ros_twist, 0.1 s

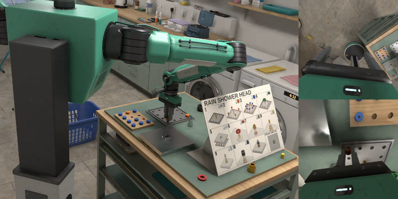R 484 -319 49, 0 0 -100, 55 84 0, 18. L 610 294 406, 0 0 -100, 0 -100 0, 110. Base. Camera -1070 -595 837, 89 22 -41, 27 -96 7

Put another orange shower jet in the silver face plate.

right_twist: {linear: {x: -0.001, y: -0.001, z: -0.028}, angular: {x: 0.00, y: 0.00, z: 0.00}}
right_gripper: {position: 0.000}
left_twist: {linear: {x: 0.000, y: 0.000, z: 0.000}, angular: {x: 0.00, y: 0.00, z: 0.00}}
left_gripper: {position: 0.110}
cmd_vel: {linear: {x: 0.000, y: 0.000}, angular: {z: 0.00}}
